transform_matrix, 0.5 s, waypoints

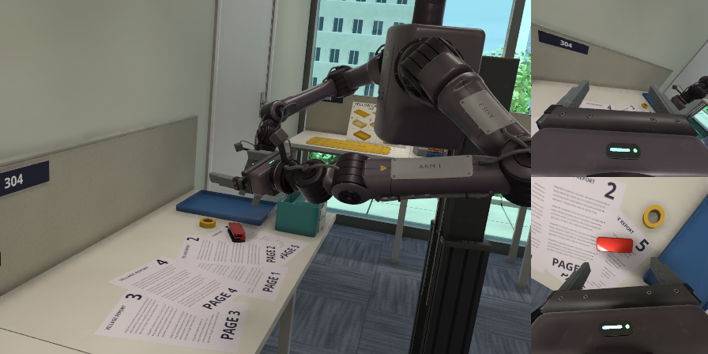R 472 -267 129, 23 13 -96, 47 -88 -1, 110. L 453 242 349, 82 -57 -7, -53 -80 30, 110. Base. Camera 305 1292 602, 7 -97 -25, -99 -10 9
right matrix: 0.854 0.466 0.231 0.472 0.448 -0.885 0.131 -0.267 0.266 -0.008 -0.964 0.129; gripper: 0.110
left matrix: 0.226 -0.527 0.819 0.453 0.204 -0.797 -0.569 0.242 0.952 0.296 -0.073 0.349; gripper: 0.110
base: 0.000 0.000 0.000

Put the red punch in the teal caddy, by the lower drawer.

right matrix: 0.939 0.344 -0.002 0.495 0.344 -0.939 0.003 -0.235 -0.001 -0.003 -1.000 0.081
left matrix: 0.225 -0.528 0.819 0.453 0.205 -0.796 -0.569 0.244 0.953 0.296 -0.071 0.348
